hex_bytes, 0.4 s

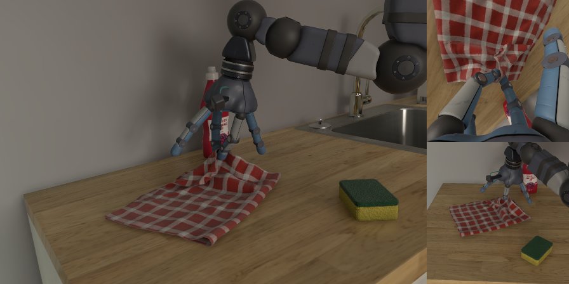R 1 206 693, -24 97 6, -44 -17 88, 0, tips 0 -4 148, 97 0 142, 0 10 150, -100 0 141. Base. Camera 276, -2 26 97, 100 7 0

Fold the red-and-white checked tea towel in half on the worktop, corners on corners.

8138117997FE7FB8C6FF18008008007BF80081F8008008007DE8007E7800800800
